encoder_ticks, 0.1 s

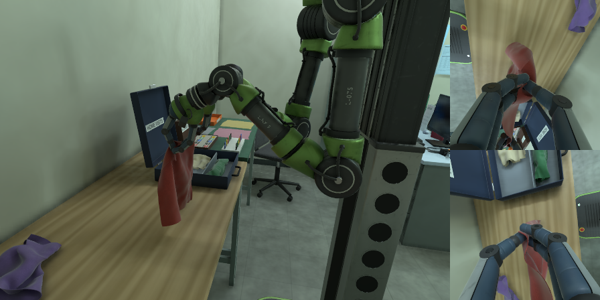R joints -44 6 121 -52 -90 -154, 475 -40 1112, 27 -33 -90, -95 7 -31, 0, tips 0 -3 145, 12 0 145, -12 3 147. L joints -9 -10 140 -7 -72 -163, 476 164 1113, 32 -13 -94, 94 13 31, 0, tips 0 5 145, 12 -2 146, -12 -2 147. Torso joints 744. Base. Camera 224 885 1356, 15 -94 -31, -98 -17 5
1545,2112,3429,1460,1029,300,0,0,-3,145,12,0,145,-12,3,147,1949,1933,3642,1966,1233,197,0,0,5,145,12,-2,146,-12,-2,147,744,0,0,2048

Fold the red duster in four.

1545,2112,3429,1460,1029,299,0,0,26,125,12,-21,133,-12,-23,131,1949,1933,3642,1967,1233,197,0,0,-24,125,12,21,132,-12,23,131,744,0,0,2048
